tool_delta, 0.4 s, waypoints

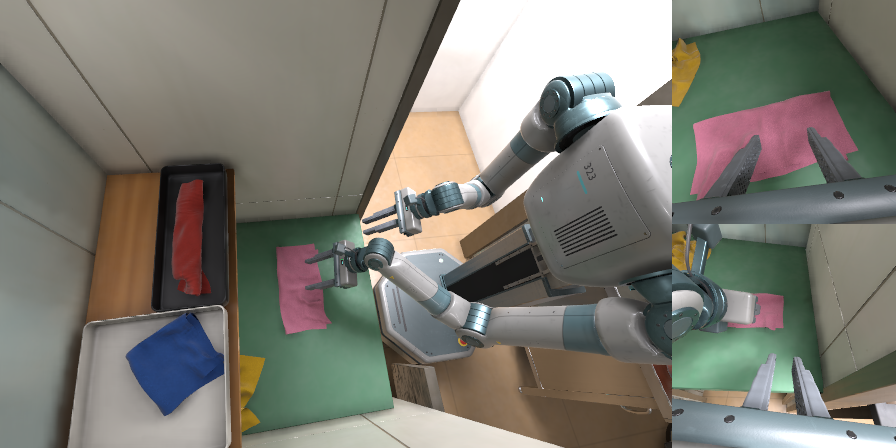R 206 917 400, -67 74 -4, -5 0 100, 26. L 37 1004 267, -67 75 -3, -5 0 100, 72. Base. Camera 1850, 11 91 40, 99 -12 0

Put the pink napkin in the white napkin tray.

R500500500 L509487511504500496500 B500500500
